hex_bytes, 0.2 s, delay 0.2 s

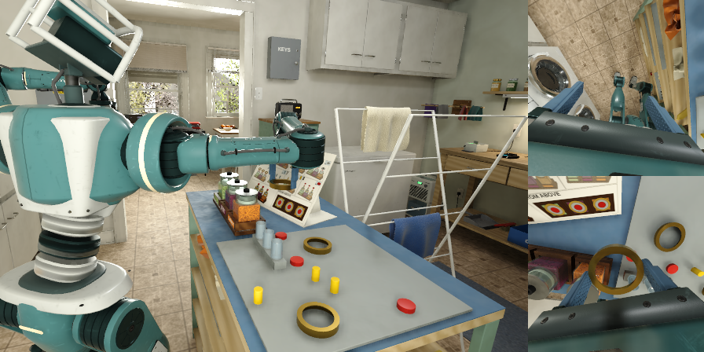R 74 283 1006, -1 100 0, 70 0 -71, 88. L -566 182 1073, 0 100 0, 97 0 -25, 110. Base. Camera 469, 1 25 97, 100 -3 0

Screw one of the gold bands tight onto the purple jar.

83E53B7A680080F67A4A3800800800800800800000800800800
